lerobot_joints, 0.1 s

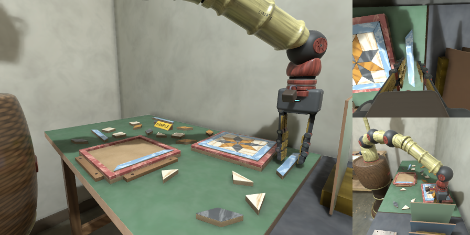R joints 30 73 7 36 0 64 -35, 757 -419 855, 0 0 -100, 9 -100 0, 34. Torso joints 288. Camera 206 -588 1059, 62 76 -20, 77 -63 0
{"j1.pos": 30.0, "j2.pos": 73.2, "j3.pos": 7.0, "j4.pos": 35.5, "j5.pos": 0.1, "j6.pos": 64.1, "j7.pos": -35.1, "grip.pos": 26, "t1.pos": 287.9}

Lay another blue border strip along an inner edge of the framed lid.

{"j1.pos": 30.0, "j2.pos": 73.2, "j3.pos": 7.1, "j4.pos": 35.5, "j5.pos": 0.1, "j6.pos": 63.9, "j7.pos": -35.1, "grip.pos": 26, "t1.pos": 287.9}
